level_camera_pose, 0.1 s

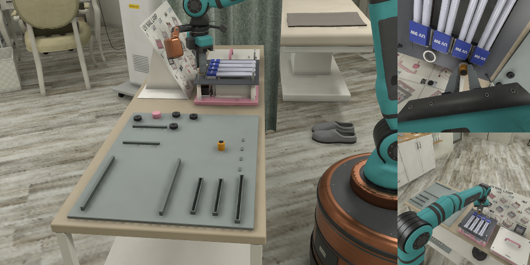R -17 502 1370, 0 100 0, 44 0 -90, 19. Camera 610, -2 48 87, 100 5 0
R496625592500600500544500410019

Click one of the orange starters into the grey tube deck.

R496626593500600500544500410000
